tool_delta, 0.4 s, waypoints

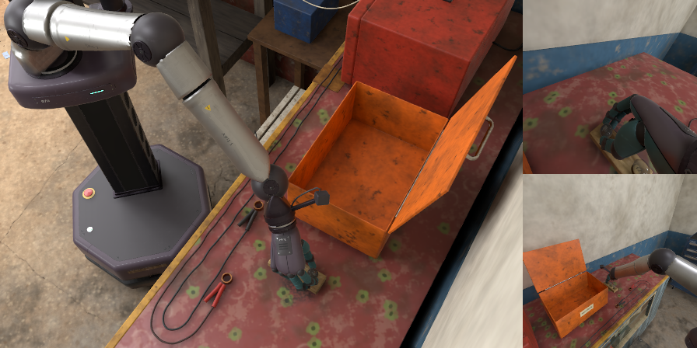R 52 1087 409, 41 91 -5, -13 0 -99, 19, tips 15 29 124, 24 63 125, 6 63 125, -10 40 63, -21 39 56. Camera 1137, -5 85 52, 100 5 0

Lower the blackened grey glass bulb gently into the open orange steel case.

R512500471500500500484t501509498i500494499m500496499r500500495l501501497
